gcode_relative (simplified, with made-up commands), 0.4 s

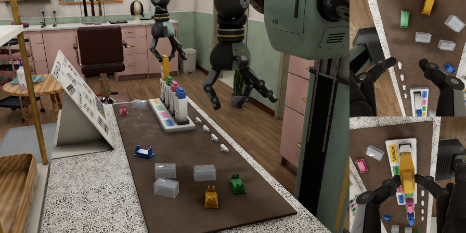R 466 -325 974, -4 0 -100, -100 1 4, 17, tips 0 -18 144, 23 80 145, 0 16 146, -23 78 145. L 453 279 976, -1 0 -100, 98 -18 -1, 38, tips 0 29 145, 23 -102 130, 0 -27 147, -23 -100 132. Base. Camera 765 953 1231, -24 -90 -37, -96 26 -3

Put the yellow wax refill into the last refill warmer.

T1 G91 G1 X-0.4 Y0.2 Z-43.1 A0.0 B0.0 C0.0 S2.3
T2 G91 G1 X0.0 Y0.0 Z0.0 A0.0 B0.0 C0.0 S37.6
